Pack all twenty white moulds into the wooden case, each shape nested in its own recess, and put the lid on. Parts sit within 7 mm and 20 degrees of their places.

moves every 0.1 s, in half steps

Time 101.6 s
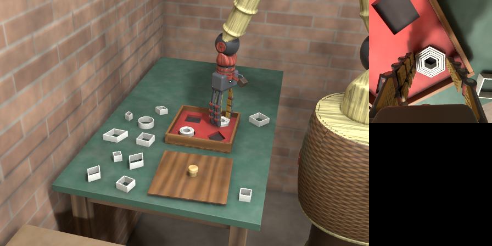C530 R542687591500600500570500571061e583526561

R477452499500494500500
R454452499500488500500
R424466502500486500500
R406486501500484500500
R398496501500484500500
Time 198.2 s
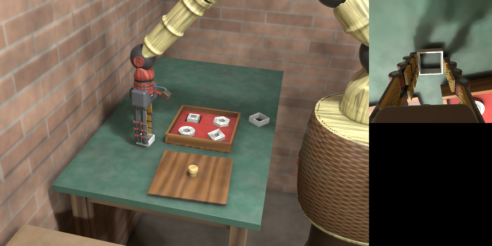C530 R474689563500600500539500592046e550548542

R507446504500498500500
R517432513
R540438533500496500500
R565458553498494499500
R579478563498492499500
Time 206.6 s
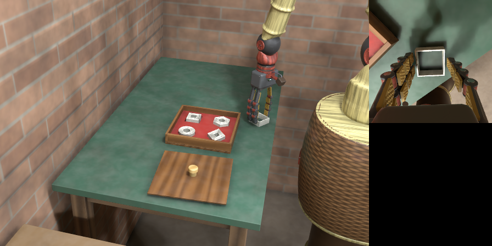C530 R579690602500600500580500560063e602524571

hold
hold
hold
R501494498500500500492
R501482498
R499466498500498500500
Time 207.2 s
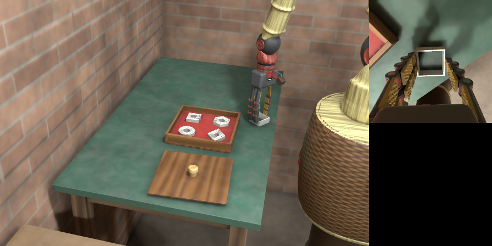C530 R579690602500600500580500560053e602523570

R490442497500490500500
R472428496500482500500
R439440494500476500500
R406466493500470500500
R390488492500468500500
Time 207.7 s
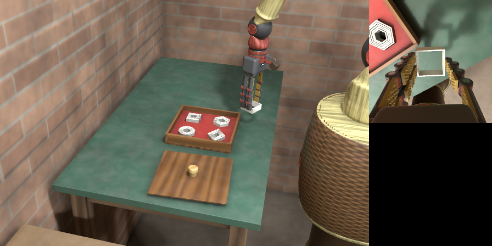C530 R567676601500600500568500573053e601516562

R387496493500468500500
R390498490499468502500
R392496491499466504500
R392500491499468504500
R392504491499468502500
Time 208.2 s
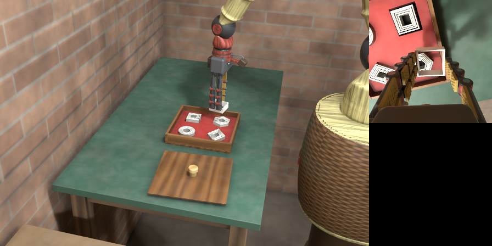C530 R536676599501600500544500590053e585522560

R404508492499472502500
R418510494501476502500
R445510496501484502500
R468506497499492502500
R486500498499496504500
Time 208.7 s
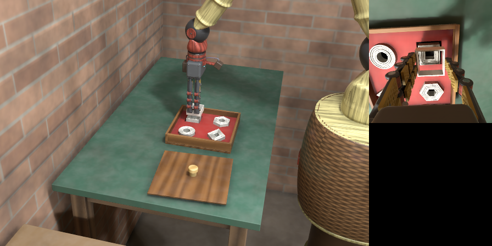C530 R517679598501600500526500597053e574530560

hold
hold
hold
R502502499
R502506499
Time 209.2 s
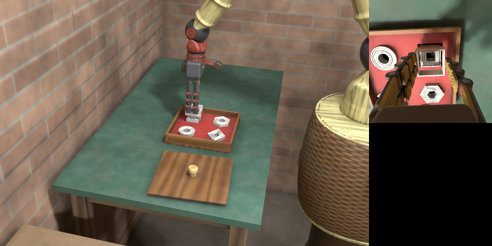C530 R516679598500600500525500597053e574530560

R502508499
R502508499
R502506499
R502506499
R500506500
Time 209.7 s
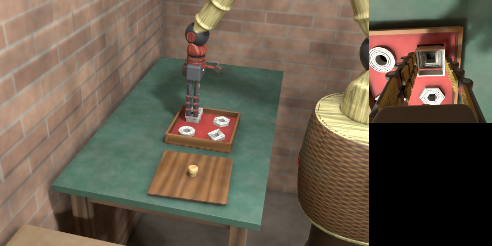C530 R517682598500600500525500597053e573532561

R500508500
R500508500
R502508499
R502506499
R502506499
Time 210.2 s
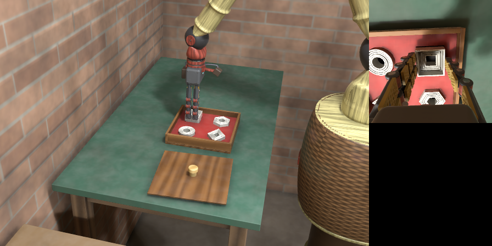C530 R516685598500600500526500597053e572534562

R502508499
R502508499
R502506501
R502506501
hold
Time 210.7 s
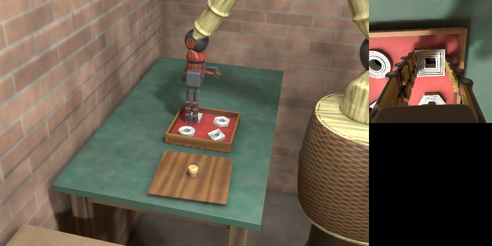C530 R516688598500600500526500597053e571535562

hold
R501496498
hold
R502498499500500500510
R502498499500500500506
hold
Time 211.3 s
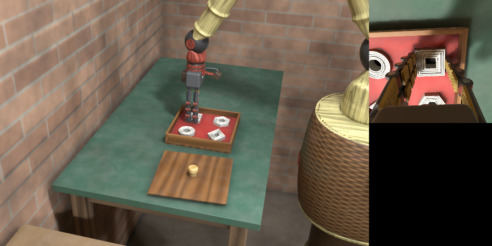C530 R516688598500600500526500597053e571536562

hold
hold
hold
R502494501
R502482501
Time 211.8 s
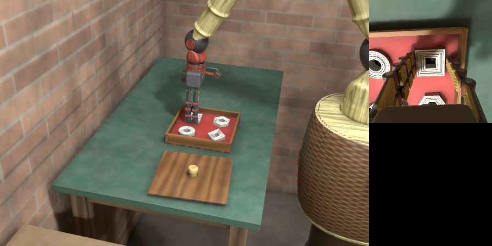C530 R516688598500600500526500597059e571536562

R501468496500500500487
R501452477
R501444456500498500500
R499456427
R498478403500498500500
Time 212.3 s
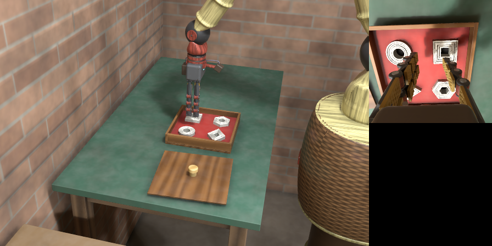C530 R516677586499600500525500597046e575527555

R497494393
R497496393499498498500
R498496395498496499500
R498496395
R501498394
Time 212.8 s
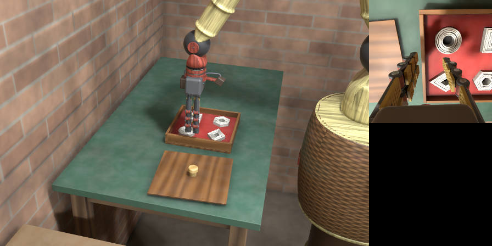C530 R515677557500600501523499597046e574522540

R501498394498498499500
R498498395
R498498395498496501500
R498498395
R499498399
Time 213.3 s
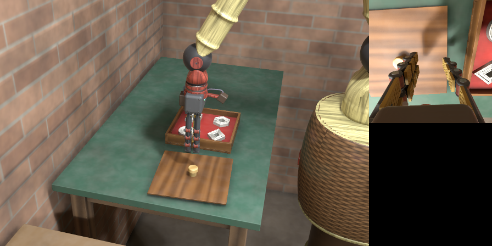C530 R515677531500600501520499598046e573521524

R500500410498498499500
R500504425
R499502448
R501500469
R502498486
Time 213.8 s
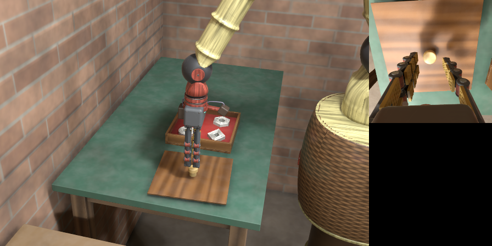C530 R514678513500600500520499598046e572521515

hold
hold
hold
hold
R499508502
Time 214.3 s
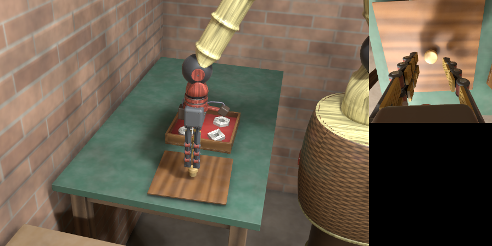C530 R514678513500600500520500598046e572521515

R499520502
R502534501
R502542501
R504536501
R502522501
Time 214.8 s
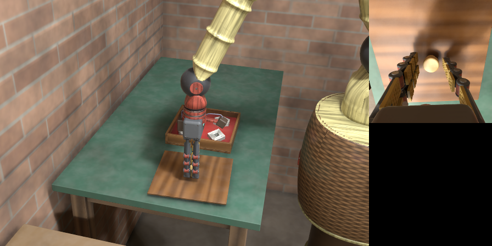C530 R514688513501600500520500598046e567528515

R502508501
R504500501
hold
R502496501500500500472
hold
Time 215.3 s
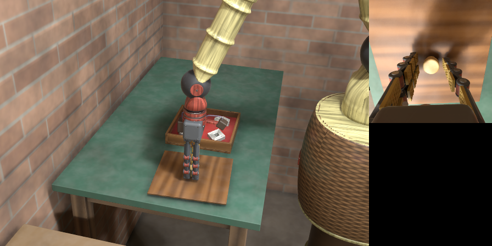C530 R514689513500600500520500598046e566528514

hold
hold
hold
hold
hold
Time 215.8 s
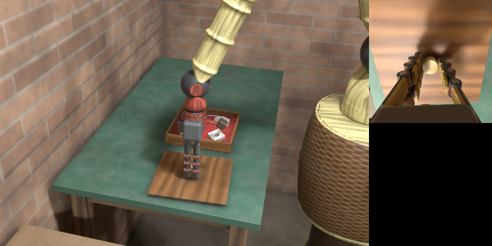C530 R514689513500600500520500598029e566529514

hold
R504494501
R504484501
R501466502
R499440502
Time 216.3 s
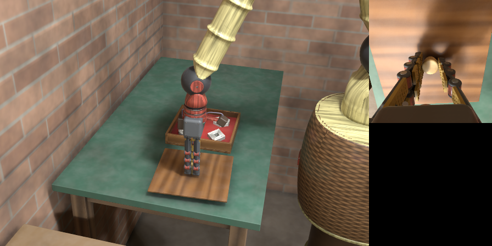C530 R514686513500600500520500598028e568527515

R502422507
R509426532
R513444562500502500500
R516468584
R516486593500502500500
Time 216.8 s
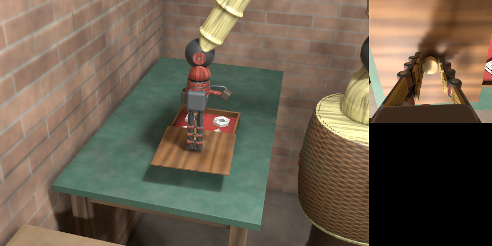C530 R516671527500600499520501598028e577517521

R519494596502504501500
R520494594
R520494594502502499500
R520496594502502499500
R519498596
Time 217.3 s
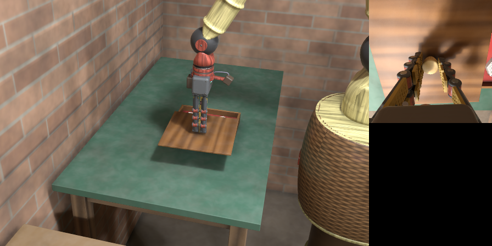C530 R521671552500600500523500597028e579517534

R519498596502502501500
R517502595500504500500
R518506593
R517512582502502501500
R514514571
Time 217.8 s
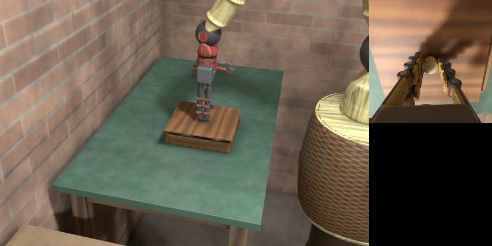C530 R524674574500600499525501597028e580519547

R512512550502502499500
R508508530
R504502514
R503498503
hold
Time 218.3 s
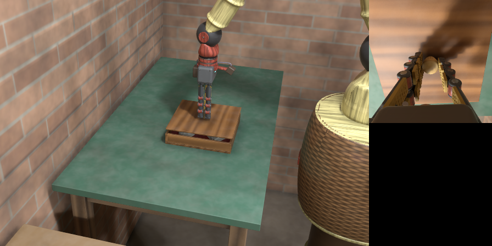C530 R526676582500600500526500597028e580522551

hold
hold
R500498500
R500498500500502500500
R500500500
R502502501
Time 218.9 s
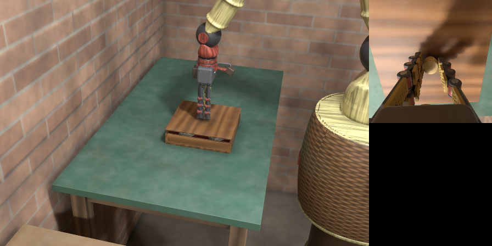C530 R526677582500600500527500596028e579522551

R502504499
R502504499
R502506501
R502506501
R502504501
